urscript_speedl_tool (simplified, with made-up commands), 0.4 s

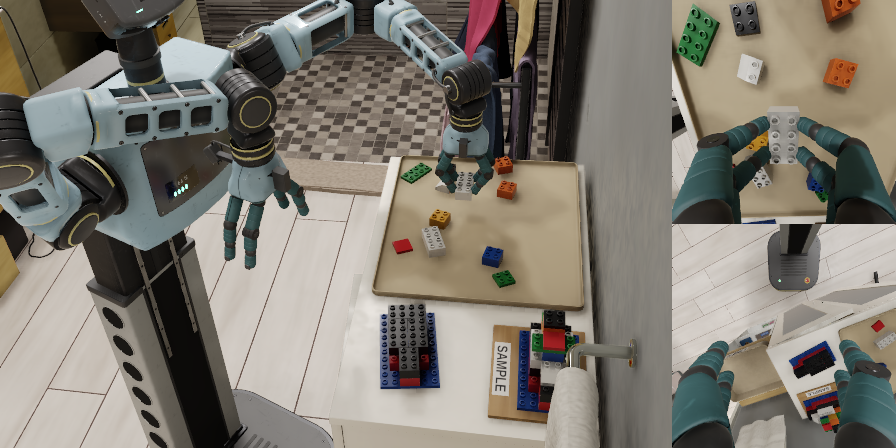R -166 777 920, 0 100 0, 55 0 83, 112, tips 19 -66 131, 19 66 131, -19 66 131, -19 -66 131. L 169 982 1268, 1 100 0, 97 -1 -23, 24, tips 18 20 130, 19 -21 131, -19 -20 130, -19 20 130. Base. Camera 1062, -5 64 76, 100 8 0

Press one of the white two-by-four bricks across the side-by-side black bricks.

right: speedl(in_tool([-0.001, -0.001, 0.000, 0.00, 0.00, 0.00]), a=5)
right: rq_move(0)
right: set_thumb([0.000, 0.000, 0.000])
right: set_index([0.000, 0.000, 0.000])
right: set_middle([0.000, 0.000, 0.000])
right: set_ring([0.000, 0.000, 0.000])
left: speedl(in_tool([-0.211, -0.008, -0.037, 0.00, 0.00, 0.72]), a=5)
left: rq_move(233)
left: set_thumb([0.000, 0.000, 0.000])
left: set_index([0.000, 0.000, 0.000])
left: set_middle([0.000, 0.000, 0.000])
left: set_ring([0.000, 0.000, 0.000])
set_base([0.000, 0.000, 0.000])
